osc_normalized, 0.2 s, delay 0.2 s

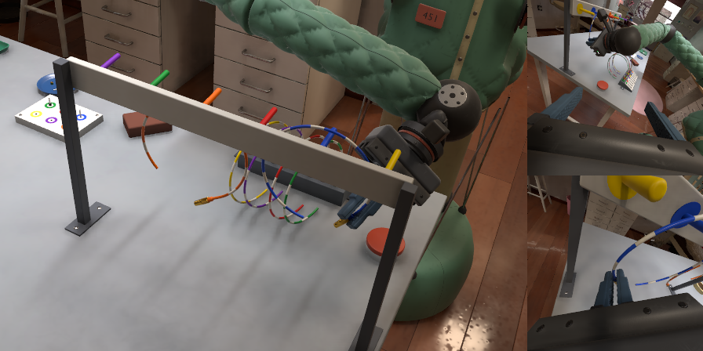R 917 5 956, 80 -36 -48, -1 -81 59, 8. L 699 307 1021, 17 -91 -37, -95 -25 18, 110. Camera 1531 101 1494, -73 -27 -62, -40 91 8

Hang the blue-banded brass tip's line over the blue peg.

[0.013, -0.039, -0.083, 0.000, 0.000, 0.000, 1.00, -0.002, 0.002, 0.001, 0.000, 0.000, 0.000, -1.00]
